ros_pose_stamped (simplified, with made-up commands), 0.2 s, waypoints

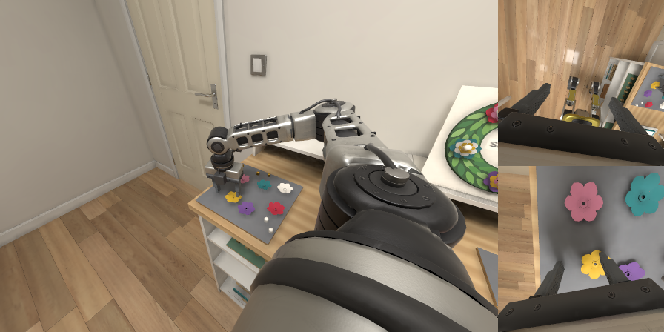R 399 -398 27, 3 -9 -100, -95 -31 0, 66. L 389 106 395, 0 0 -100, 0 -100 0, 110. Base. Head -56 35. Camera 89 -73 446, 46 -68 -57, -83 -56 0
right_pose: {position: {x: 0.3992, y: -0.3985, z: 0.0273}, orientation: {x: 0.809, y: -0.585, z: 0.039, w: 0.030}}
right_gripper: {position: 0.0659}
left_pose: {position: {x: 0.3895, y: 0.1060, z: 0.3947}, orientation: {x: 1.000, y: 0.000, z: 0.000, w: 0.001}}
left_gripper: {position: 0.1100}
base: {forward: 0.0000, left: 0.0000, turn_left: 0.000}
head: {pan: -0.977, tilt: 0.612}

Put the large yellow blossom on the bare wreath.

right_pose: {position: {x: 0.3994, y: -0.3984, z: 0.0627}, orientation: {x: 0.809, y: -0.585, z: 0.043, w: 0.031}}
left_pose: {position: {x: 0.3890, y: 0.1060, z: 0.3947}, orientation: {x: 1.000, y: 0.000, z: 0.000, w: 0.001}}
base: {forward: -0.0002, left: 0.0000, turn_left: 0.000}
head: {pan: -0.959, tilt: 0.615}
